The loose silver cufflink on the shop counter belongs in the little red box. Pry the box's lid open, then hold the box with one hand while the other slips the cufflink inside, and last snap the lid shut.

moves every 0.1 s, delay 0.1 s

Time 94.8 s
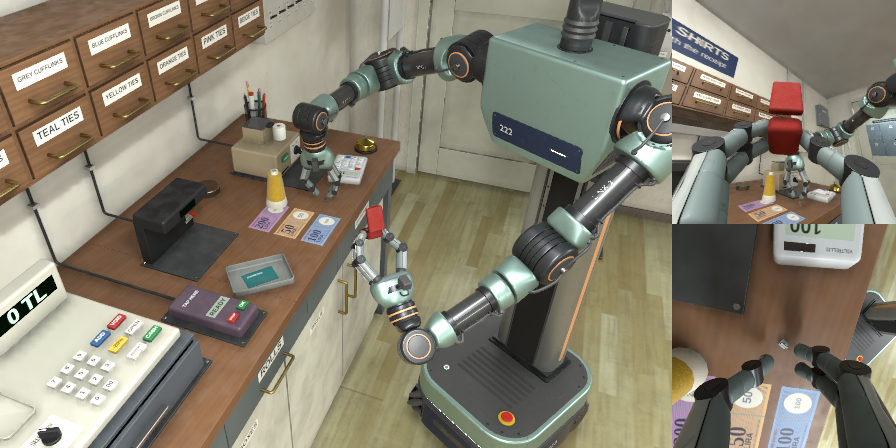C537 R490717582511599509599490489021t500481645i512519646m488519647e535651637 L519677479465439571590500544030t500524645i512477646m488477646e605680469

R504514504t500508497i500495498m500494498
R503511503t500501500i500499500m500499500
R502506501t500505498i500496499m500496499
Rt500509497i500493498m500493498
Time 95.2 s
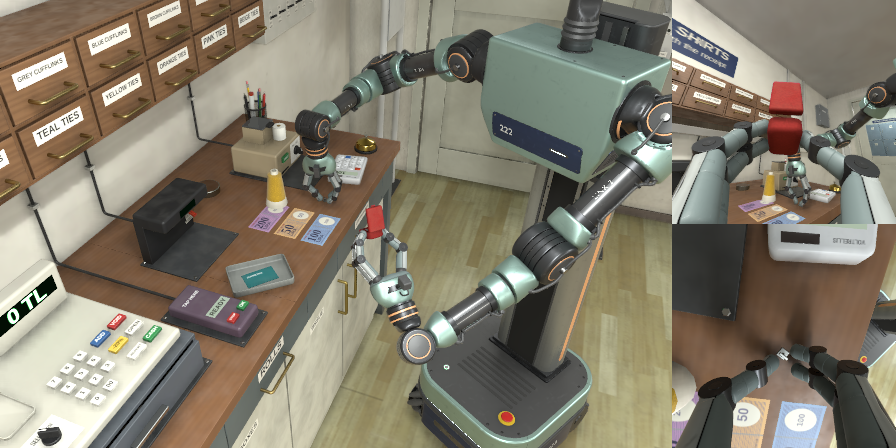C537 R491723583510599509599491487012t500486644i512515646m488515646e537654638 L519677479465439571590500544030t500524645i512477646m488477646e605680469

Rt500499501i500501501m500501501
Rt500502500i500498500m500498500
Rt500494503i500503502m500503502
Rt500499502i500499501m500499501
Rt500500502i500498501m500497501
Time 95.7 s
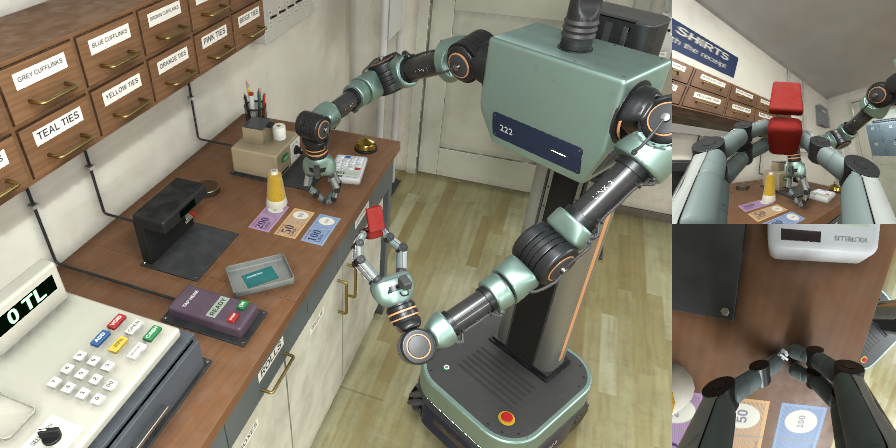C537 R491723583510599509599491487006t500490644i512513646m488513646e537655637 L519677479465439571590500544030t500524645i512477646m488477646e605680469

Rt500501502i500496501
Rt500503501i500495500m500495500
Rt500503501i500495500m500495500
Rt500504500i500494500m500495500
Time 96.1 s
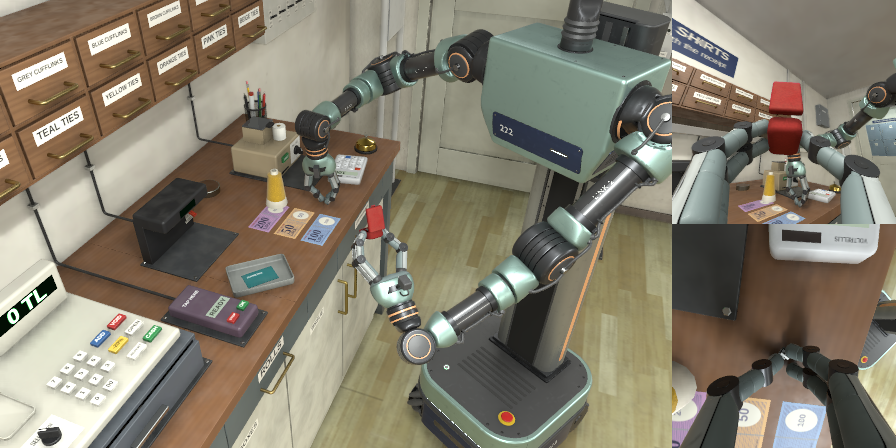C537 R491722583510599509599491487000t500492645i512509647m488509647e537654637 L519677479465439571590500544030t500524645i512477646m488477646e605680469

Rt500501499i500498499m500499499
Rt500504498i500496498m500497499
Rt500507497i500494497m500496498
Rt500508497
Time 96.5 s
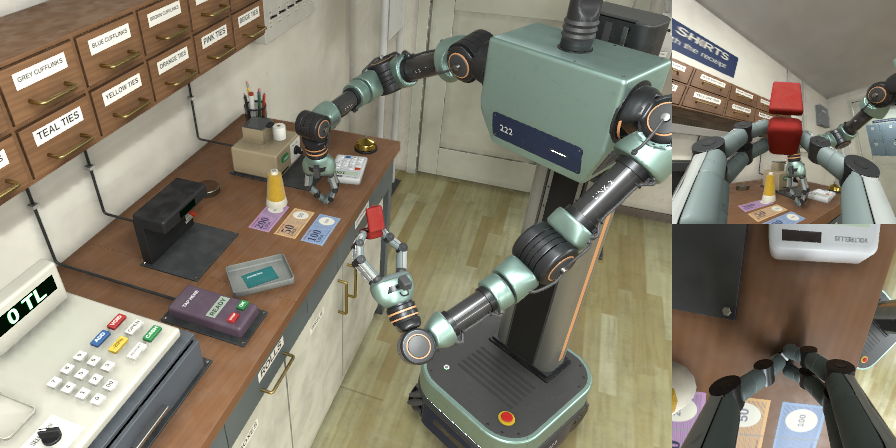C537 R491723583510599509599491487000t500493645i512507647m488505646e537654638 L519677479465439571590500544030t500524645i512477646m488477646e605680469

Ri500493497m500497498
R502499501
R502494501
R502487499
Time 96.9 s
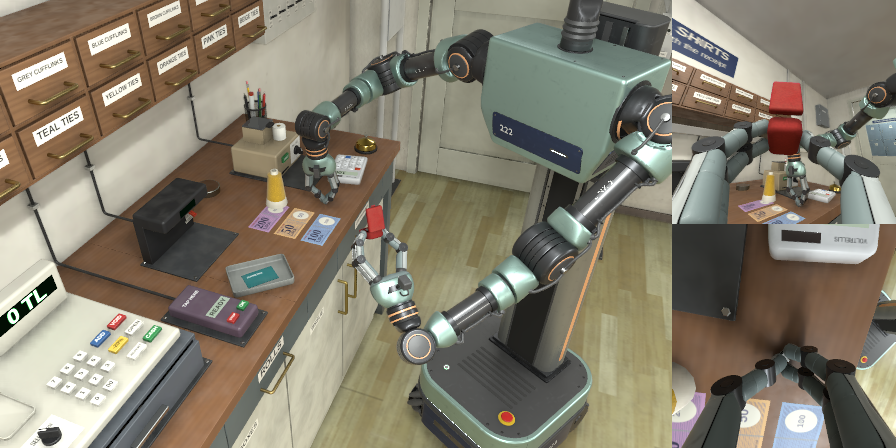C537 R491723583510599509599491487000t500494645i512508647m488504645e537654638 L519677479465439571590500544030t500524645i512477646m488477646e605680469

R503477493498499499500
R505470485496498498500
R507465471492496498500
R510463458487493497500
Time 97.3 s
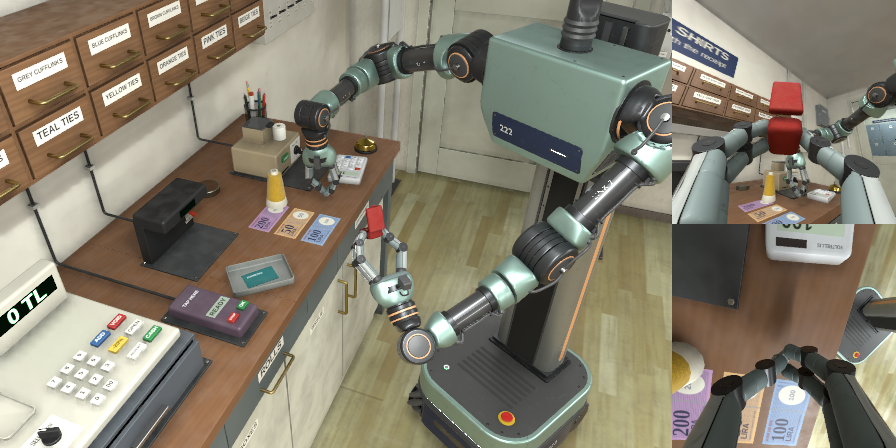C537 R492713578512599505599489490000t500494645i512508647m488504645e534647639 L519677479465439571590500544030t500524645i512477646m488477646e605680469

R512464450484491497500
R512466448483491498500
R513469447483491498500
R514469446482491499500
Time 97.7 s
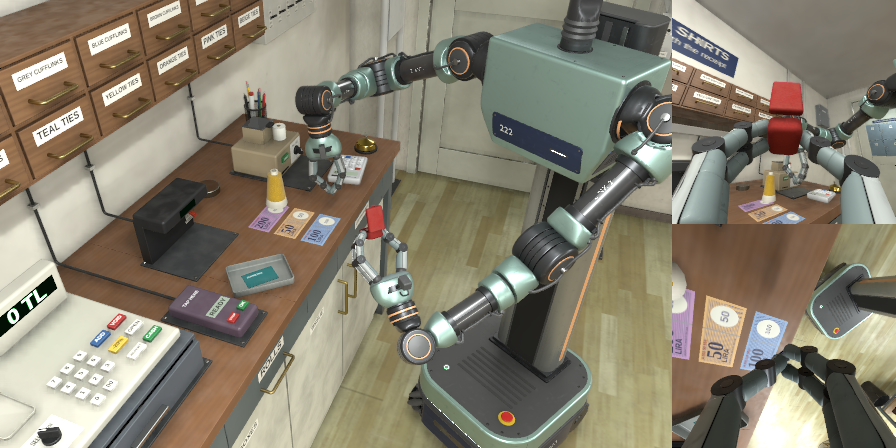C537 R497698557516597484599485505000t500494645i512508647m488504645e531654632 L519677479465439571590500544030t500524645i512477646m488477646e605680469

R514470446482492500500
R514470445481493499500
R514471446481494499500
R513471445481494499500
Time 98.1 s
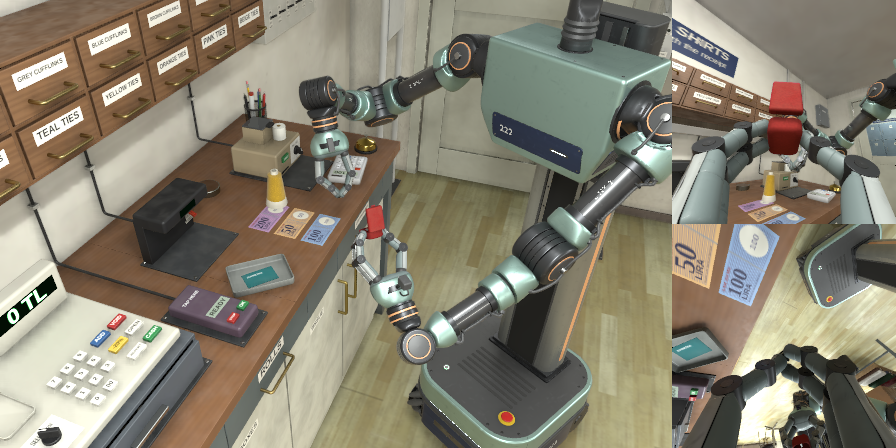C537 R503685533521590461597486521000t500494645i512508647m488504645e529669616 L519677479465439571590500544030t500524645i512477646m488477646e605680469

R513471444481494499500
R513473446483494499500
R514473445484493500500
R515475448486493501500
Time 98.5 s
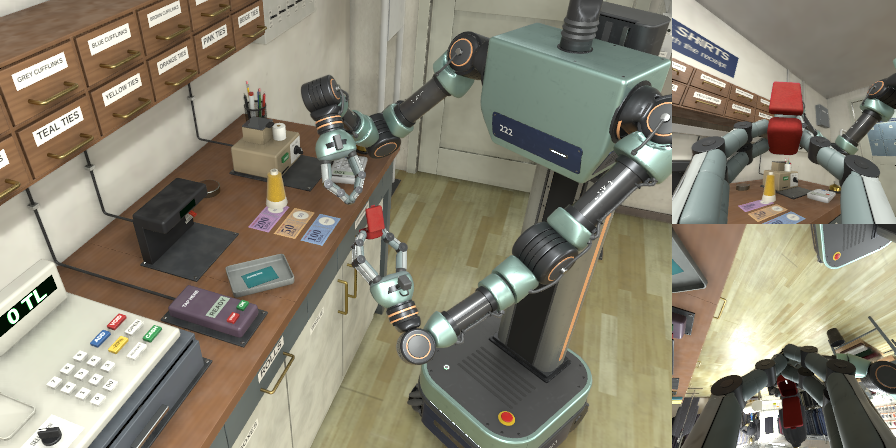C537 R508673509527576441594492533000t500494645i512508647m488504645e529680593 L519677479465439571590500544030t500524645i512477646m488477646e605680469

R516480454488493501500
R515485460491494501500
R512494470495496501500
R510502481497498501500
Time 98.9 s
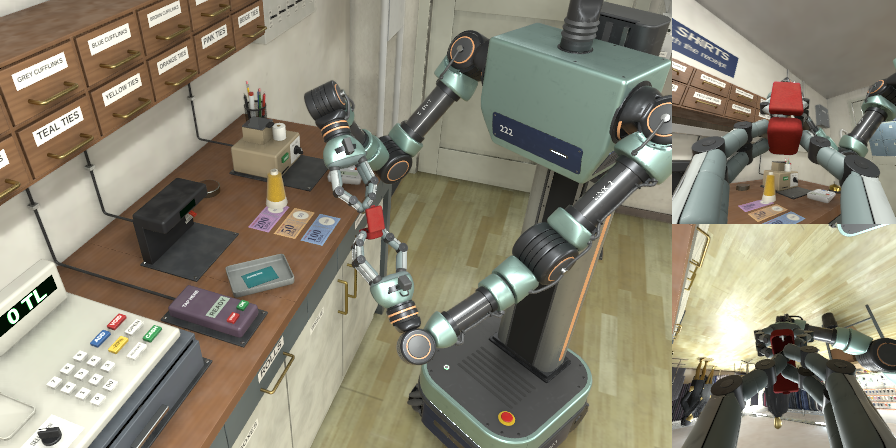C537 R514666490532567433590499543000t500495645i512508647m488504645e534684569 L519677479465439571590500544030t500524645i512477646m488477646e605680469

R508507487
R506508490
R505508491
R505507493
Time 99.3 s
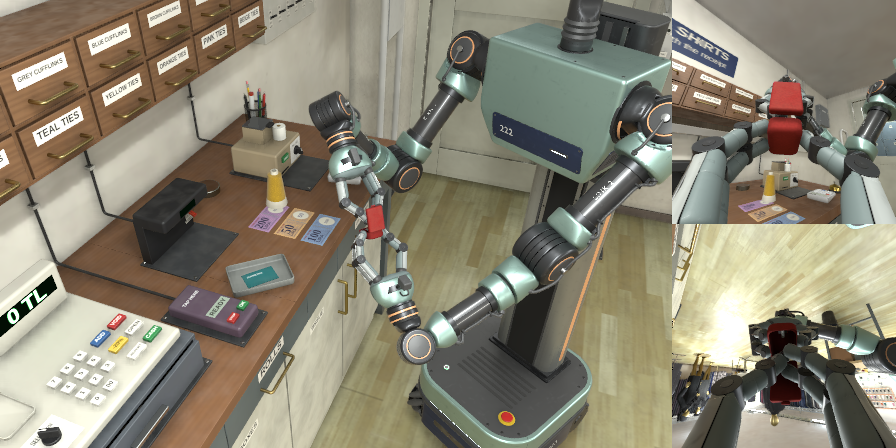C537 R517669484533566432590500544000t500495645i512508647m488504645e540686561 L519677479465439571590500544030t500524645i512477646m488477646e605680469

hold
hold
hold
R501499500
Rt500506497i500493497
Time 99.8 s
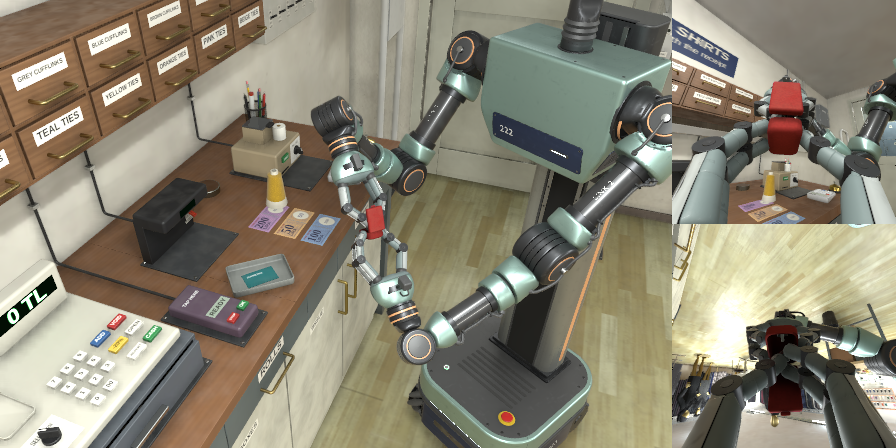C537 R518670482533566432590500544000t500495645i512508647m488504645e542687559 L519677479465439571590500544030t500524645i512477646m488477646e605680469

R501500500t500502498i500496498m500501500
Rt500495500i500502499m500506501
Rt500490501i500506500m500510502
Rt500490501i500507500
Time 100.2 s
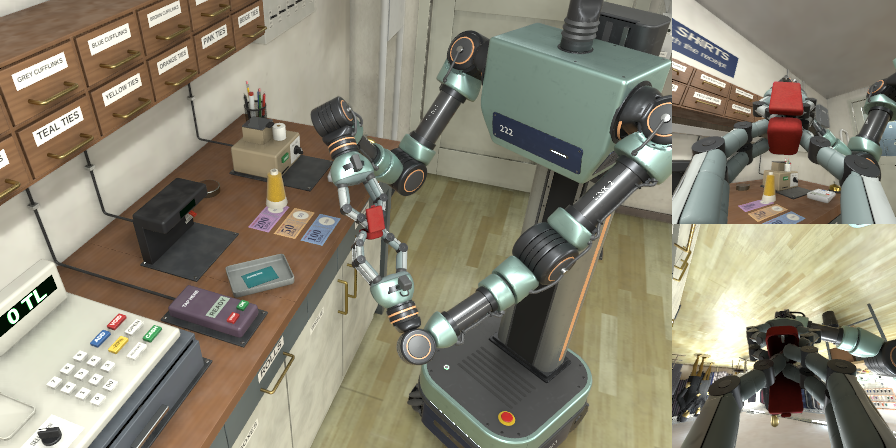C537 R518671482533566432590500544000t500492644i512508646m488507645e542687559 L519677479465439571590500544030t500524645i512477646m488477646e605680469

Rt500494501i500508501
R501498501t500496501i500508501
R499493506i500509502
R496487512t500495502i500510502m500501500
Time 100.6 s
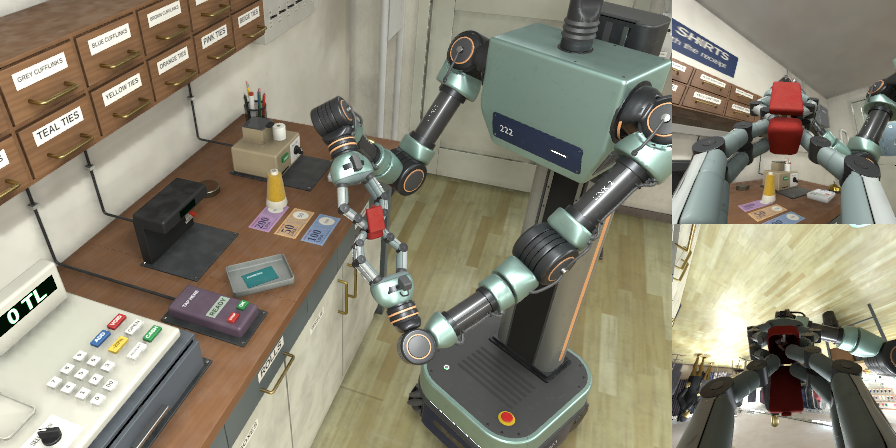C537 R518670482533566432590500544009t500486645i512512645m488514647e542687559 L519677479465439571590500544029t500524646i512478646m488478646e605680469

R495486513t500499501i500503501
R496488511i500498500
R498493506
hold
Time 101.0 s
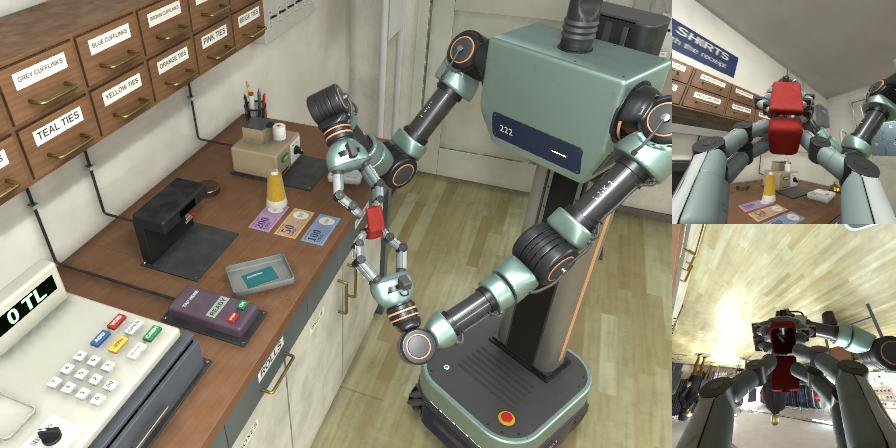C537 R515665487533566432590500544015t500484646i512517647m488514647e537685564 L519677479465439571590500544030t500524646i512478646m488478646e605680469

Rt500501499
R502499500i500499500
R502498501500499501500t500497500i500503500m500504500
R506495505497494505500t500488500i500512500m500512500 L502498501499500499500
R511492508493490510500t500480500i500520500m500520500 L502498500
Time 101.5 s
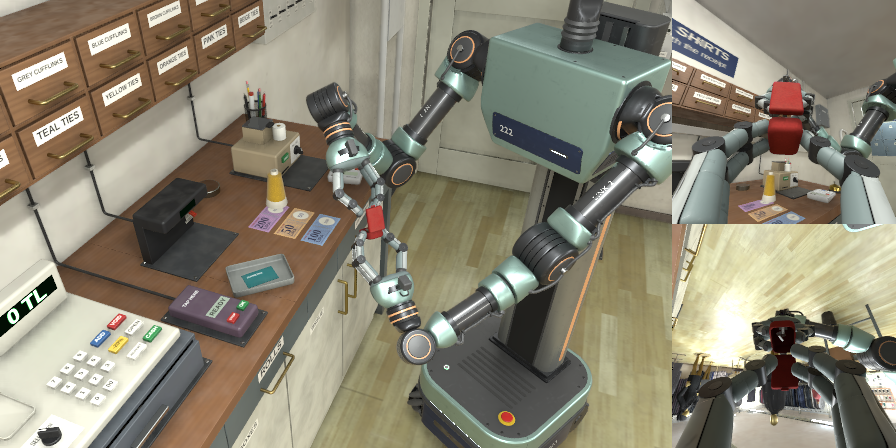C537 R516665488533566433589501545016t500483646i512516647m488516647e536684564 L519677479465439571590500544030t500524646i512478646m488478646e605680469

R511490508490486513500t500480500i500520500m500520500 L501499500498500499500
R508489505488484515500 L501500499497500498500
R505487498486482518500 L500500498496500497500
R504487491485481520500 L500500498495500497500
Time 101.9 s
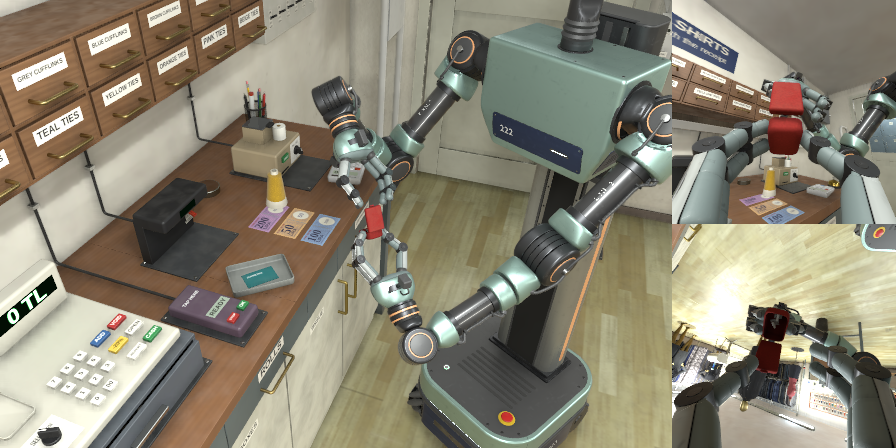C537 R519661490535562430575527560058t500462646i512537647m488537647e535684569 L519677478464443574590499544030t500524646i512478646m488478646e606681469

R504492485484482521500 L500500498495500497500
R504500483483483522500 L500500498495500497500
R502513487485484523500 L500500498495500498500
R498522494487485524500 L500499498496500498500
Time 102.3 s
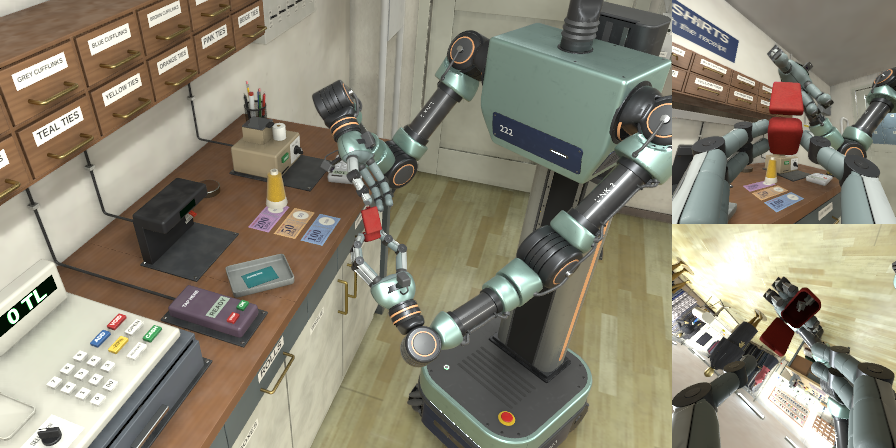C537 R520659484535555425544561566060t500461646i512538647m488538647e537685565 L518678478461450578590498544030t500524646i512478646m488478646e607682469

R492523504490485525500 L500499499496500497500
R487519513494486524500 L500499500496499498500
R486517515496488523500 L500500500496499498500
R487517513498489521500 L500500499497500498500
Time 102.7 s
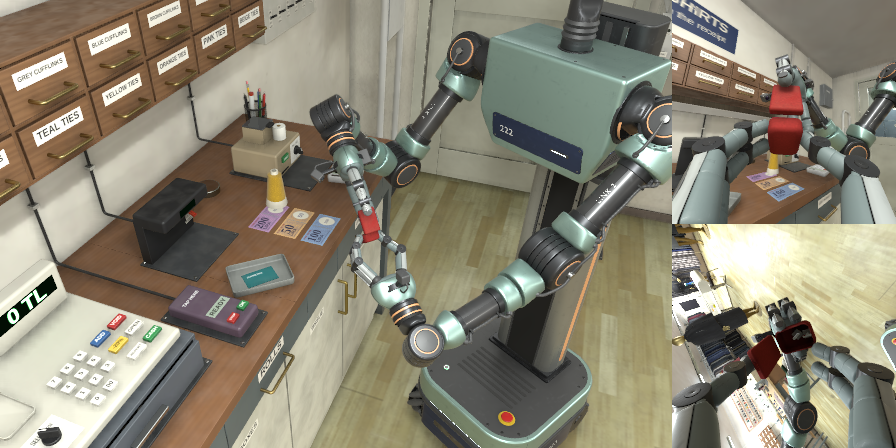C537 R516669486532558425505578562060t500461646i512538647m488538647e540688570 L518679477459456580590498544030t500524646i512478646m488478646e608682468

R490515508499491518500 L500499499497500498500
R493515505501493516500 L500499499
R496513503502495512500 L501499499498500499500
R498510501502498509500
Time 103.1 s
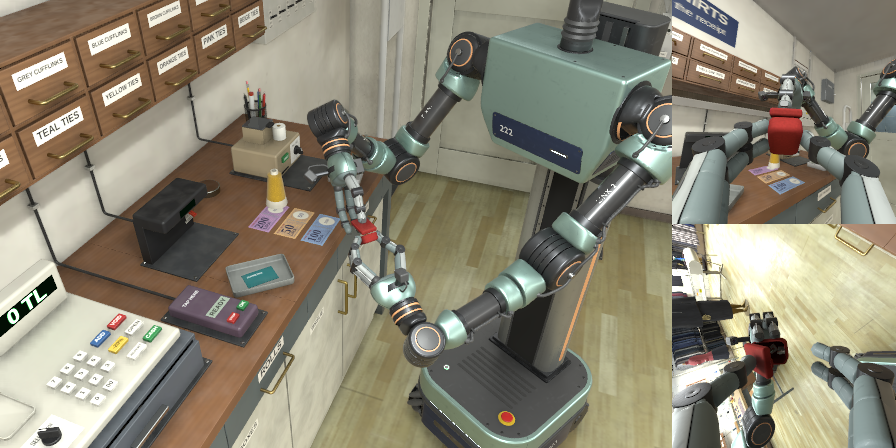C537 R511676489525564428477576560060t500461646i512538647m488538647e540689575 L517679477458460582590497544029t500524646i512478646m488478646e608683468

R500509500502500506500 L501499500499500500500
R502507500501501504500
R503505499500502503500
R503503498500503503500
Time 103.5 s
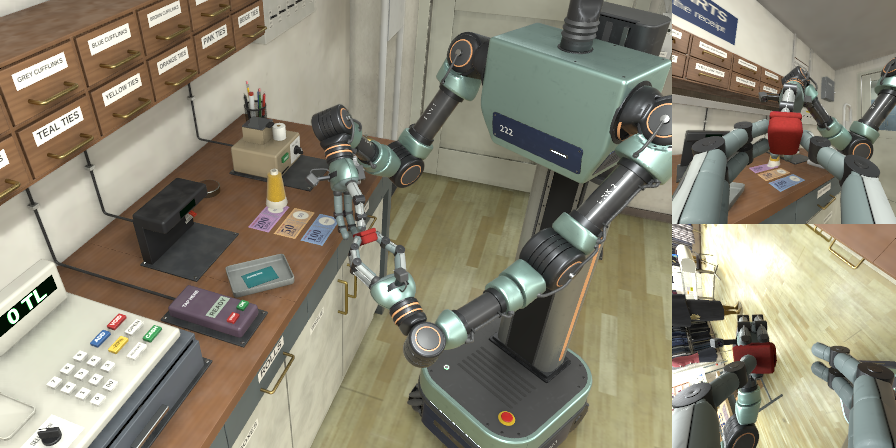C537 R511680489520567429471573562060t500461646i512538647m488538647e543690574 L517679476458462582590497544029t500524646i512478646m488478646e608682468

R502498499 L501498501500500500500
R502493498
R503486493500501501500
R506481487499501501500
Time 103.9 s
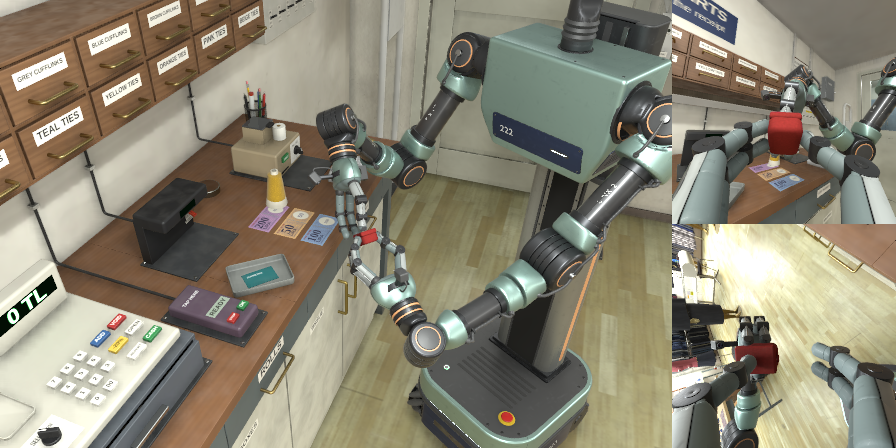C537 R511679489517568428471573562060t500461646i512538647m488538647e544691573 L517679477458462582590497544029t500524646i512478646m488478646e608682468

R507483486499501501500
R506490489
R506499491 L502498500
R505506493
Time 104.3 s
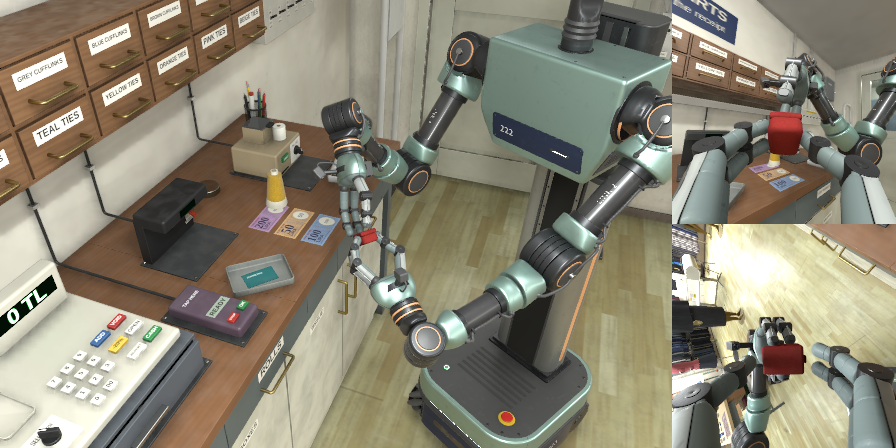C537 R513673483516567428471573562060t500461646i512538647m488538647e546690564 L517679476458462582590497544029t500524646i512478646m488478646e608682468

R504507494
R503505496
hold
R502500500
